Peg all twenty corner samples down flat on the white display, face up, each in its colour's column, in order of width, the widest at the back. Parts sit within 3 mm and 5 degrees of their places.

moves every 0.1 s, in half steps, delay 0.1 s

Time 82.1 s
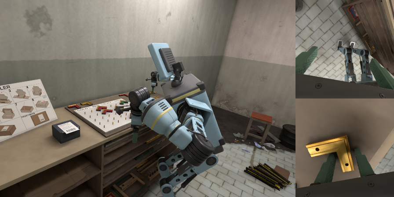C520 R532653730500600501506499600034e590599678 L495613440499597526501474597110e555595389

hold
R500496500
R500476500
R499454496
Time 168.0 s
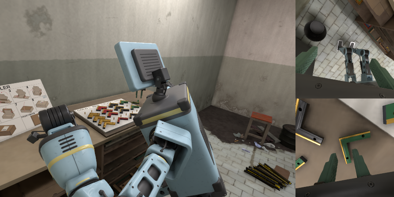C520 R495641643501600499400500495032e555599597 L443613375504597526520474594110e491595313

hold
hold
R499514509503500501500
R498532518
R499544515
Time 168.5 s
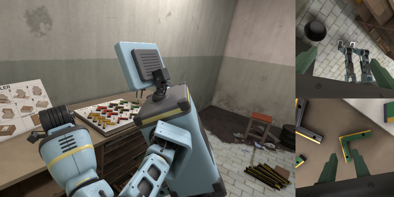C520 R495642644500600500400500494032e555599597 L443613375504597526520474594110e491595313

R498548507
R501540502
R500528500
R500514500
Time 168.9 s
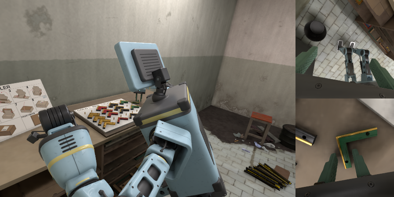C520 R495652646500600501400500494032e554600597 L443613375504597526520474594110e491595313

hold
R500500500
R500500500500500500468
hold
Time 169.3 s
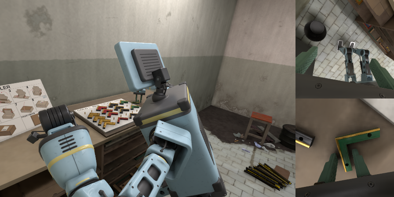C520 R494654646500600501400500494032e555600597 L443613375504597526520474594110e491595313

hold
hold
R500496500
R499476498
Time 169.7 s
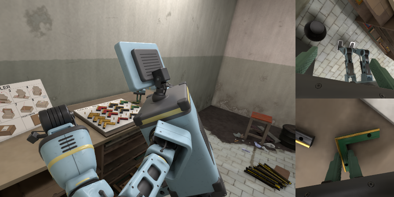C520 R495654646500600501400500494015e555600597 L443613375504597526520474594110e491595313

R499452498500502500500
R501426491500510500500
R503414484500520500500
R504432477500530500500
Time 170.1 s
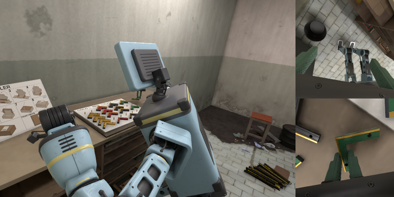C520 R494641645500600501400500500015e554599597 L443613375504597526520474594110e491595313

R503460473499536498500
R502480471499538498500
R502494471498538501500
R504500471498538501500
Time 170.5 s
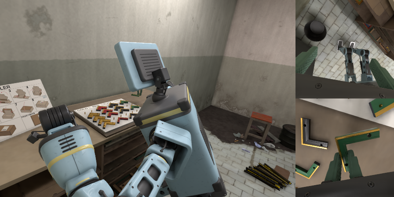C520 R495633639501600501403500526015e556598597 L443613375504597526520474594110e491595313

R505502473500538500500
R502500471500536500500
R502500471500538500500
R504500471500538500500
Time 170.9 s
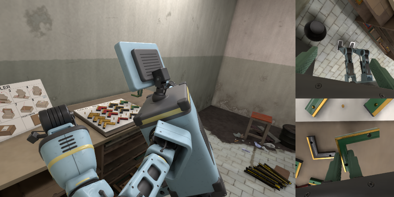C520 R496633633500600501415500552015e561597597 L443613375504597526520474594110e491595313

R504502471500538500500
R505500473498538501500
R502500471498538501500
R502500471500538500500e515504499
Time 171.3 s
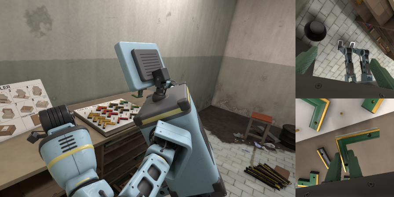C520 R497634627500600500433500574015e565596596 L443613375504597526520474594110e491595313

R504500471500538500500
R503498473500536500500
R504500471500538500500
R504500471500538500500
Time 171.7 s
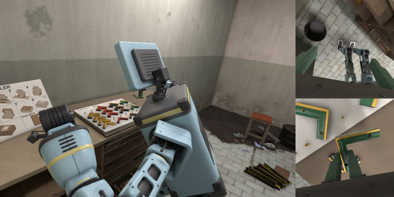C520 R497633621501600501453500588015e568596595 L443613375504597526520474594110e491595313

R504500471498538501500
R502500471498538501500
R503500473500538500500
R505500473500538500500
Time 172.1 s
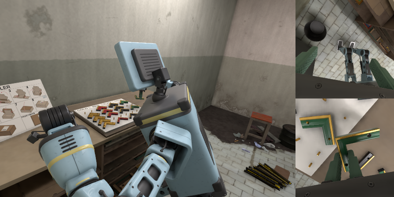C520 R498634614500600500484500599015e570595594 L443613375504597526520474594110e491595313

R504500471500538500500
R504500471500538500500
R502500471500538500500
R502500471500538500500
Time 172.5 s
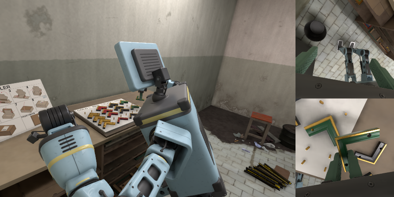C520 R499634608500600501512499599015e573594593 L443613375504597526520474594110e491595313

R502500471500538500500
R504500471498538501500
R504500471498536501500e506504498
R505500473500538500500
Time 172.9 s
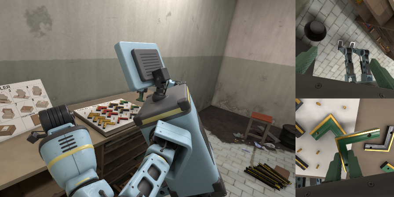C520 R499634602500600500536500593015e575594593 L443613375504597526520474594110e491595313

R503500473500538500500
R502500471500538500500
R504500471500538500500
R504500471500538500500
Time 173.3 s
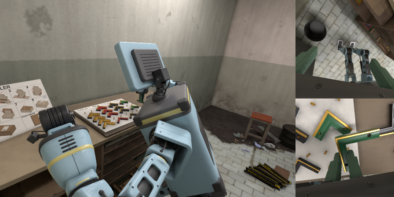C520 R500634596500600500564500577015e576594592 L443613375504597526520474594110e491595313

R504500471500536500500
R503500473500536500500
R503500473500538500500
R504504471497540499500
